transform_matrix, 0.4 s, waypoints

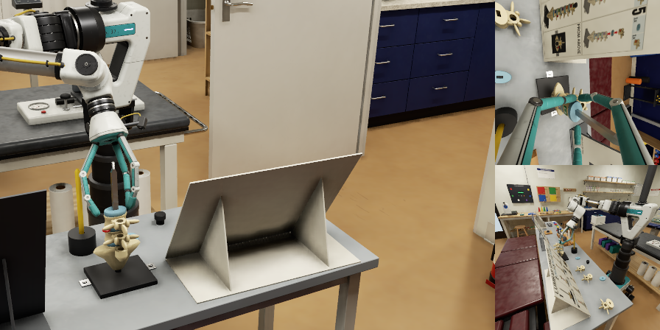R 588 -271 174, 58 -7 -81, 59 -65 47, 44, tips 0 -9 200, 7 4 200, -58 34 200. Base. Camera 1762 -908 849, -71 58 -40, 62 78 4
matrix: 0.561 0.594 0.577 0.588 0.757 -0.650 -0.067 -0.271 0.335 0.474 -0.814 0.174; gripper: 0.044; thumb: 0.000 -0.009 0.200; index: 0.007 0.004 0.200; middle: -0.058 0.034 0.200
base: 0.000 0.000 0.000

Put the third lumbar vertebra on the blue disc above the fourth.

matrix: 0.677 0.443 0.588 0.565 0.585 -0.808 -0.066 -0.117 0.446 0.389 -0.806 0.214; index: 0.008 0.004 0.200
